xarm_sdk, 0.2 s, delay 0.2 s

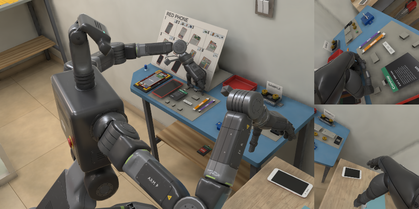R 430 -425 247, 0 0 -100, 100 0 0, 96, tips 15 -12 123, 21 106 124, 4 106 125, -13 107 122, -28 104 102. L 566 209 8, 0 0 -100, -25 97 0, 15, tips 17 -26 106, 17 -68 108, 6 -43 74, -10 -40 66, -22 -39 60. Base. Camera -128 -988 993, 30 74 -60, 88 -45 -12
right.set_servo_cartesian([430.2, -425.4, 247.0, -179.8, -0.1, 90.0])
right.set_gripper_position(850)
right.move_thumb(14.9, -12.0, 123.1)
right.move_index(21.1, 105.6, 124.2)
right.move_middle(3.9, 106.3, 125.3)
right.move_ring(-12.5, 106.7, 121.6)
right.move_little(-28.2, 104.3, 102.2)
left.set_servo_cartesian([565.6, 209.1, 7.7, 179.9, 0.2, -165.7])
left.set_gripper_position(129)
left.move_thumb(17.2, -26.2, 106.0)
left.move_index(17.2, -68.2, 107.6)
left.move_middle(6.4, -43.4, 74.3)
left.move_ring(-9.8, -39.9, 66.3)
left.move_little(-21.6, -39.0, 59.5)
base.move(0.0, 0.0, 0.0)

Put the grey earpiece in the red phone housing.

right.set_servo_cartesian([430.0, -425.3, 247.1, -179.9, -0.1, 90.0])
left.set_servo_cartesian([565.5, 209.4, 5.0, 180.0, 0.3, -165.7])
left.set_gripper_position(120)
left.move_thumb(17.1, -28.7, 106.1)
left.move_index(17.2, -65.7, 107.6)
left.move_middle(5.6, -43.4, 74.4)
left.move_ring(-9.8, -39.9, 65.9)
left.move_little(-21.4, -39.0, 59.5)
base.move(-0.1, 0.0, 0.0)
